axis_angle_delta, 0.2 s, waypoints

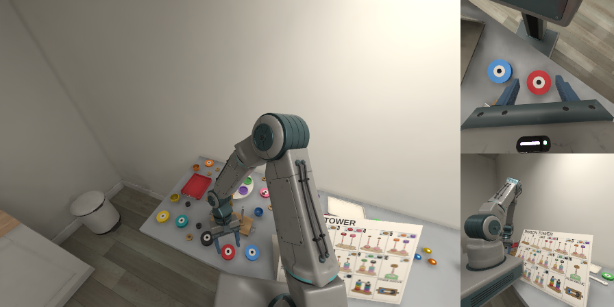R 280 206 56, -41 -21 -89, -44 90 0, 69. Base. Camera 7 161 780, 75 10 -65, 13 -99 0

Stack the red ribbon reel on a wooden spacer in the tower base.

position: -0.1 0.2 -2.3; rotation: -0.43 0.86 0.26 0.1
base: 0.0 0.0 0.0
